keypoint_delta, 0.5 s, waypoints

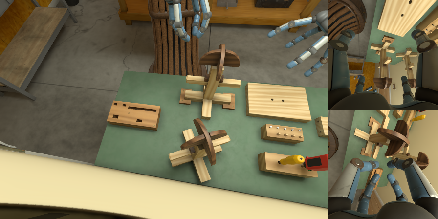R 61 422 486, 18 86 -49, -53 -33 -78, 40, tips 0 -30 179, 30 0 179, 0 30 178, -30 0 178. L 462 533 464, -57 82 -10, 69 41 -59, 195, tips 0 110 179, 110 0 178, 0 -110 178, -109 0 179. Base. Camera 802, -8 91 41, 100 8 0

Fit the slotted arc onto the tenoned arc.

R400510490518502531545499508t500500500i500500500m500501500r500500500 L500500501500501499500501499t500500500i500500500m500500500r500500500 B500500500
